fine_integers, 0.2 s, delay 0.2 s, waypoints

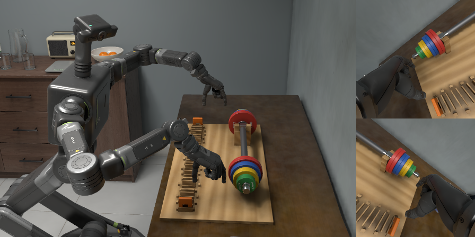R 546 -304 139, 1 6 -100, 100 1 1, 55, tips 15 -1 124, 14 94 125, 6 43 74, -10 41 65, -22 39 59. L 537 335 142, 1 -5 -100, -100 -2 -1, 55, tips 15 1 125, 15 -94 126, 6 -44 74, -10 -41 64, -22 -39 58. Base. Camera 615 -1563 951, -12 90 -42, 99 11 -3
54615,-30412,13899,-21876,-22016,-775,5521,1462,-141,12441,1445,9430,12535,648,4330,7386,-988,4072,6512,-2156,3948,5900,53749,33496,14176,22154,-21796,645,5474,1463,74,12462,1523,-9447,12552,627,-4353,7381,-1045,-4111,6416,-2189,-3929,5845,0,0,0

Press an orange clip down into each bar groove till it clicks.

47122,-30861,11695,-21980,-22126,-377,5630,1473,-157,12431,1446,9411,12538,649,4359,7308,-990,4069,6493,-2132,3949,5886,46376,33878,12124,22107,-21784,536,5538,1467,77,12457,1433,-9376,12540,628,-4360,7399,-1044,-4008,6542,-2159,-3932,5849,-12,26,1
